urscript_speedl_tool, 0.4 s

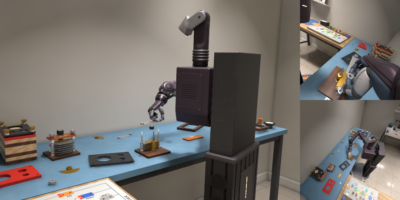R 45 313 1332, 16 94 -31, -81 -5 -58, 5, tips 14 26 90, 16 50 91, 6 36 59, -8 33 53, -16 31 48. Base. Camera 455, 0 15 99, 100 -1 0

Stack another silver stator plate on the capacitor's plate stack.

speedl(in_tool([-0.015, -0.007, 0.053, 0.00, 0.00, 0.00]), a=5)
rq_move(255)
set_thumb([0.000, 0.000, 0.000])
set_index([0.000, 0.000, 0.000])
set_middle([0.000, 0.000, 0.000])
set_ring([0.000, 0.000, 0.000])
set_little([0.000, 0.000, 0.000])
set_base([-0.001, 0.000, 0.000])
